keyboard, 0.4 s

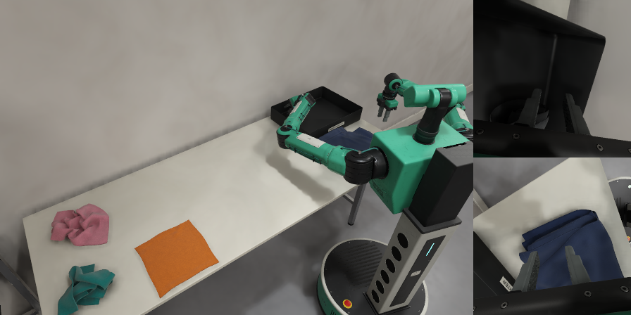R 755 1020 1495, 0 100 -1, 25 -1 -97, 38. L 282 1126 1758, -42 66 62, -36 -75 56, 33. Base. Camera 2039, -2 65 76, 100 3 0

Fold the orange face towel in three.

L> d9 r43 s18 k4 e2 l1 z3
